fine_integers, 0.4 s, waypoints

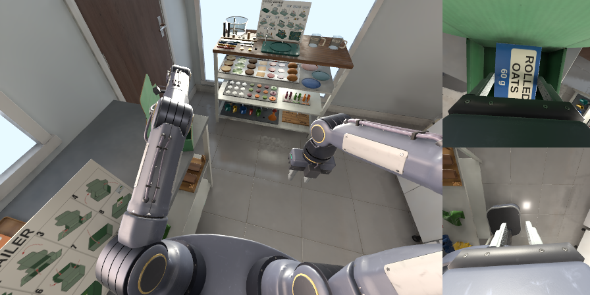R 365 -201 182, 0 0 -100, -1 -100 0, 40. L 652 320 113, -7 27 -96, 96 27 0, 93. Base. Head 8 52. Camera 48 10 705, 61 9 -79, 14 -99 0
36462,-20148,18200,31404,-179,-1,4033,65173,31962,11289,-17608,-23137,-2487,9308,0,0,0,1411,9060

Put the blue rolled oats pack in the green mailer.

36444,-20150,18205,31402,-179,4,4033,64779,32584,8164,-17603,-23134,-2493,9110,-4,6,-1,1395,9045
